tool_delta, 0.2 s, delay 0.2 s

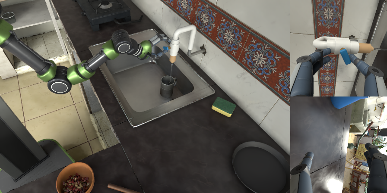R -431 704 -61, 60 57 -56, 42 -82 -39, 126, tips 0 -75 146, 12 74 147, -12 74 147. L 100 593 837, 89 6 45, -6 100 -3, 44, tips 0 34 146, 12 -27 147, -12 -28 146. Camera 1740, 0 76 65, 100 0 0

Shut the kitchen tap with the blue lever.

R499501499500500500500i500500500m500500500 L491482500501499500490t500490499i500498500m500500500
